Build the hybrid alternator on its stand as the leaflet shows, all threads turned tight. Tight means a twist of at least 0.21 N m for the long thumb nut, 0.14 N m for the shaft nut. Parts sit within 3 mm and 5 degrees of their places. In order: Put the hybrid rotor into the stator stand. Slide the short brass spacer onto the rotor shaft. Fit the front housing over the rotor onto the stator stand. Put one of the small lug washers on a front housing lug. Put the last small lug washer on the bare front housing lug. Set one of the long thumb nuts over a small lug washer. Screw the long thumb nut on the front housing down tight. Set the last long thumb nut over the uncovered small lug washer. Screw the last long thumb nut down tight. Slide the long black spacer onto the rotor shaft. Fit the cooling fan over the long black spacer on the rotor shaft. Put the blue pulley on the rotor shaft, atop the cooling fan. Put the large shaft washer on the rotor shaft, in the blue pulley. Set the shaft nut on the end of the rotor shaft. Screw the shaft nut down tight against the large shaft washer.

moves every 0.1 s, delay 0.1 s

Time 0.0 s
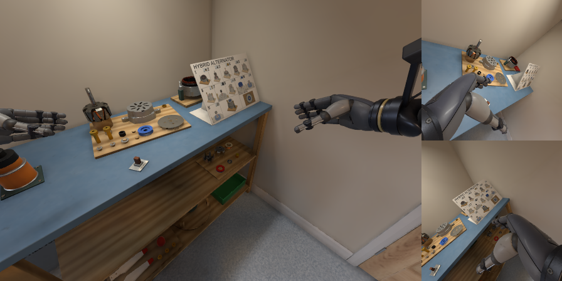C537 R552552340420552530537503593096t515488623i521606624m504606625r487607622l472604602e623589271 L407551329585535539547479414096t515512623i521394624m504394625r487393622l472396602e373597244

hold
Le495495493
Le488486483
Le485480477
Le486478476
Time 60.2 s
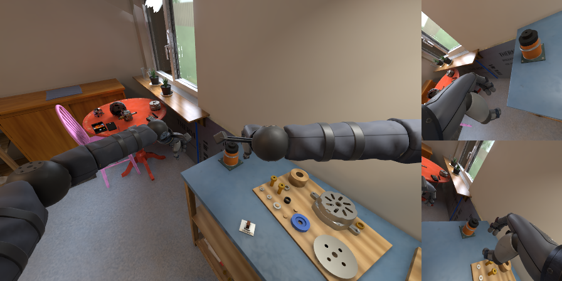C537 R529592356499595531512469594039t515520624i523574625m506574625r490540566l479539559e604544303 L461629392500600501475501403039t515480624i523426626m506426625r490460566l479461559e412569301

R549518500495504501500
R549519498495504501500
R548519497495504500500
R548519497496504500500
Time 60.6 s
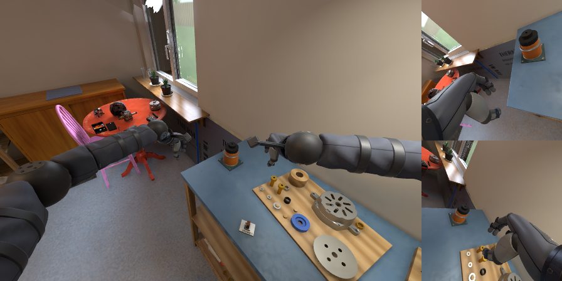C537 R551600356500597524518477596039t515520624i523574625m506574625r490540566l479539559e619550289 L461629392500600501475501403039t515480624i523426626m506426625r490460566l479461559e412570301

R548520496496504500500
R547520495496503500500
R547520494496503501500
R548520493497504501500
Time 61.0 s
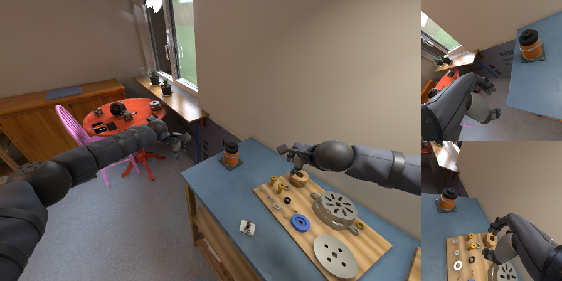C537 R572609354500598517523483596039t515520624i523574625m506574625r490540566l479539559e629555273 L461629392500600501475501403039t515480624i523426626m506426625r490460566l479461559e412570301

R547521492497503500500
R546522491496503500500
R545523490496503500500
R545523489497503500500
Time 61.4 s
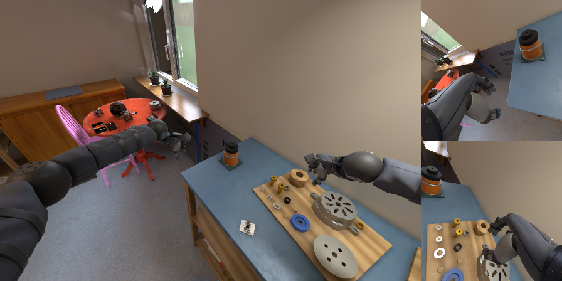C537 R593619350500599512528489595039t515520624i523574625m506574625r490540566l479539559e634558259 L461629392500600501475501403039t515480624i523426626m506426625r490460566l479461559e412570301

R545523488497503500500
R544525487497503500500
R543526486497502500500
R541527485497502500500e500503484
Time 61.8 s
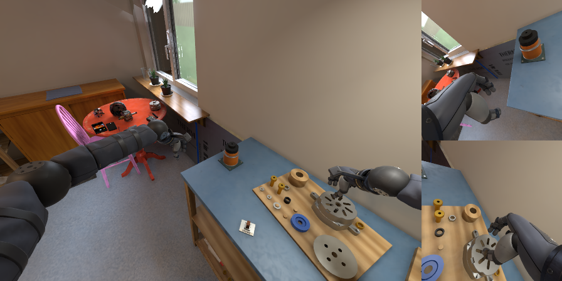C537 R613630345501600507532493595039t515520624i523574625m506574625r490540566l479539559e636559249 L461629392500600501475501403039t515480624i523426626m506426625r490460566l479461559e412570301

R540528484497503500500e500503487
R538529483498502500500e499501490
R535529482498502500500e499501493
R529526483498502500500
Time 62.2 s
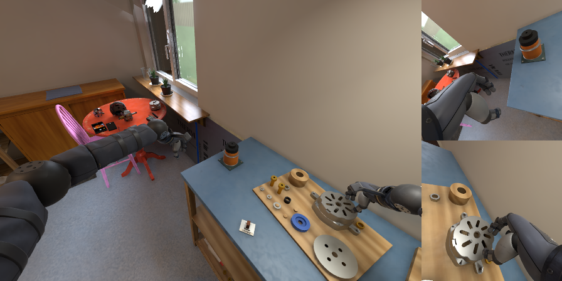C537 R631643338500600503535497594039t515520624i523574625m506574625r490540566l479539559e637560243 L461629392500600501475501403039t515480624i523426626m506426625r490460566l479461559e412569301

R521521487
R513515490499501500500
R512517489
R511517492
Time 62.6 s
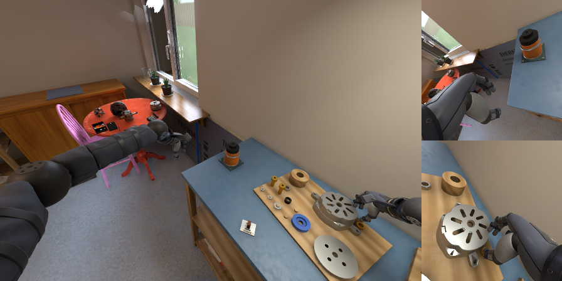C537 R639648335500600504535496593040t515520624i525575625m506574625r490540566l479539559e639560242 L462629392501600501475501403039t515480624i523426626m506426625r490460566l479461559e414570302

R510517493
Ri497499501
hold
R509518493i496499502
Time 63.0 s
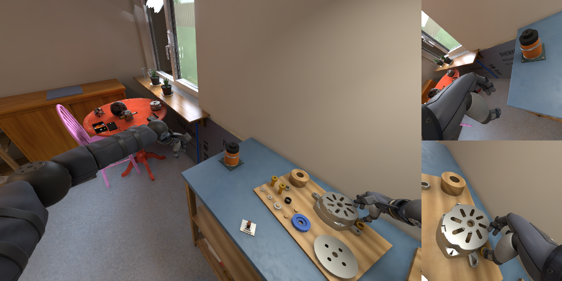C537 R639648335500600506535495594039t515520624i526575624m506574625r490540566l479539559e638560241 L462629392501600501475501403039t515480624i523426626m506426625r490460566l479461559e414570302

R512522490493503500500i496498502
R516528487492503500500
R521536483490503499500i495498501
R525545480488504499500
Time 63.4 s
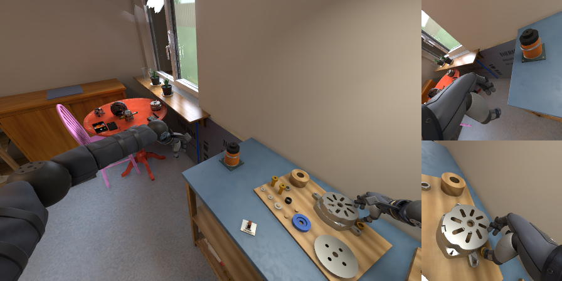C537 R641648335499600507535494594039t515520624i526574625m506574625r490540566l479539559e640560242 L462629393501600501475502403039t515480624i523426626m506426625r490460566l479461559e415570302

R526552479487505499500
R509508504499500501500t500499500i494498502 B500500500
hold
R510510510i497496500
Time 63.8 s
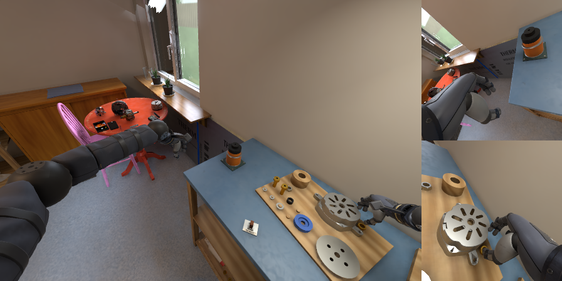C537 R643647335499599510534491594040t515520624i522575626m506574625r490540566l479539559e642560241 L464629393501600501475501403039t515480624i523426626m506426625r490460566l479461559e417570302

Ri500502500
R497508494i501507501 L492500499
R492498501498501499500t500501500i502498499 L491501500
R498502496496504499500t501509499i502492499m500496499r500500499l500501499 L495501500
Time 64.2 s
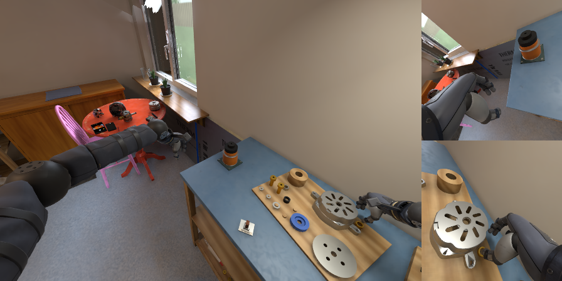C537 R640650335498600507534494594040t515519624i522574626m506574625r490540566l479539559e637560241 L461628392500600501475501403039t515480624i523426626m506426625r490460566l479461559e412569301

R503508492495507499500t502520496i501486497m500491498r500500497l500500498
R506511488495509499500t503529492i500484496m500486496l501500497 L504500500
R506509486495510499500t499496501i501504500m500500501r500500501l500500501 L503500500
R503507488496508499500i501509502m500505502
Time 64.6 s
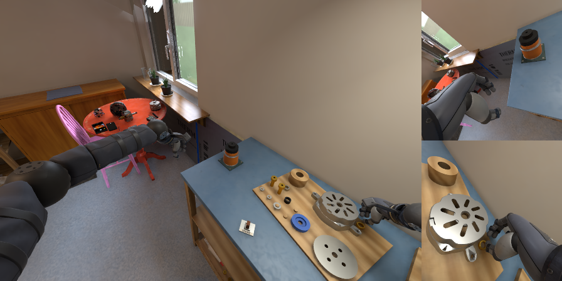C537 R642654330500600500545500589005t517541619i523559623m506563622r490540563l479539557e636560242 L461629392500600501475501403039t515480624i523426626m506426625r490460566l479461559e411569301

R502504493497505499500i501511503l500500502
R501502497
R501501499
hold
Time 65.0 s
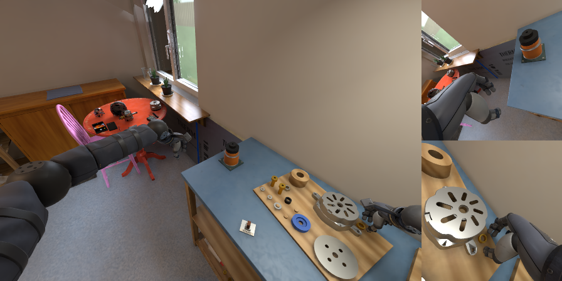C537 R643655327501600496550503586032t515524624i524571626m506570625r490540566l478539559e637560242 L462629392500600501475501403039t515480624i523426626m506426625r490460566l479461559e413569301

hold
R500503504502500500500
R501507506504500500500
R501511504
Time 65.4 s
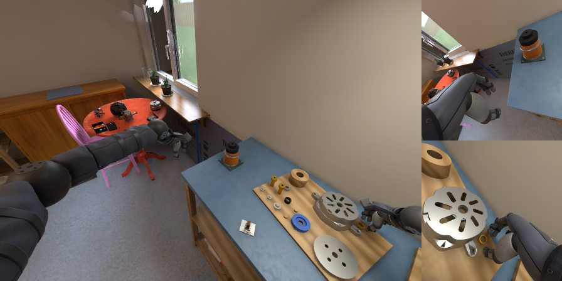C537 R644656328501600498550501586033t515523624i524571626m506571625r490540566l478539559e637560243 L462629392500600501475501403039t515480624i523426626m506426625r490460566l479461559e412569301

R500512501501499501500
R500512499
R500510499500500500500
R499505500 L499500500
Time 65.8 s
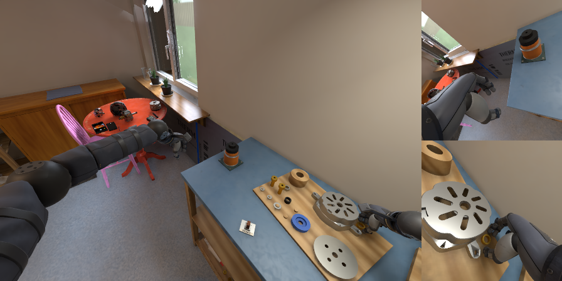C537 R644662329500600500550500587033t515523624i524571626m506571625r490540566l478539559e636560247 L461629392500600501475501403039t515480624i523426626m506426625r490460566l479461559e412569301

hold
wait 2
Rt500505500i500494499m500496500
Ri500494499
R500500500i500495500m500496500
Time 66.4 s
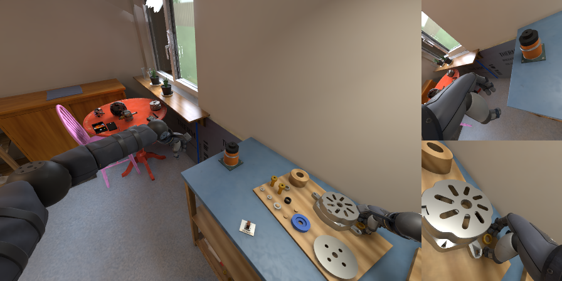C537 R644662329500600500550500587031t515524624i524570626m506570625r490540566l478539559e636560248 L461629392500600501475501403039t515480624i523426626m506426625r490460566l479461559e412570301

Rt500504500i500496500m500496500
Ri500496500m500496500
Rt500499500i499500500m500496500
Ri500501500m500496500
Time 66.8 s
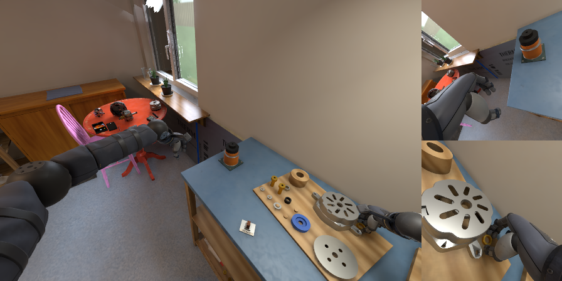C537 R644662329500600500550500587022t515528624i524565625m506564625r490540566l478539559e636560248 L461629392500600501475501403039t515480624i523426626m506426625r490460566l479461559e412570301

Rm500496500
Rm500496500
Rm500496500
Rm500495500
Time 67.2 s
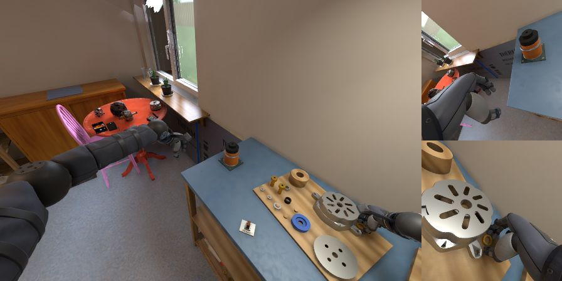C537 R644663329500600500550500587021t515527624i524566625m506560625r490540566l478539559e636560248 L461629392500600501475501403039t515480624i523426626m506426625r490460566l479461559e412570301

Rm500495500
Rt501503500i499498500m500499500
Rt501508498i499496499m500499498r500500498l501500498
Rt501507499m500500499r500500497
